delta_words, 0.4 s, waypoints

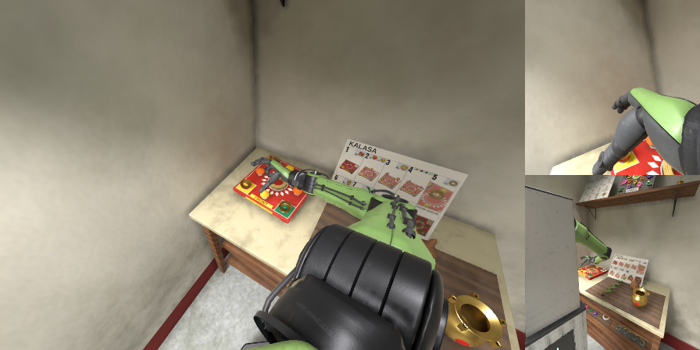R -17 585 576, -84 54 1, -26 -42 87, 96, tips 15 -12 123, 23 105 124, 6 106 125, -10 40 66. Base. Head -50 45. Camera 1531, 0 71 71, 100 0 0

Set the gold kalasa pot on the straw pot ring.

R right 3 up 1 cw 1t500500500m500500500r500500500 B432500499
